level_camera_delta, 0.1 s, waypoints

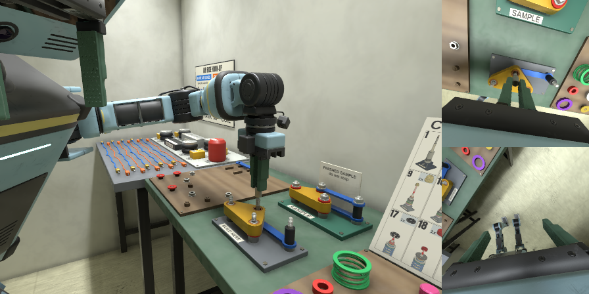R -139 6 226, 0 100 0, -10 0 -100, 110. L 83 212 566, 0 100 0, 47 0 -88, 14. Base. Camera 317, 0 22 98, 100 1 0

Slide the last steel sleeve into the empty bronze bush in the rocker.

L501513501501501500486 B500500500
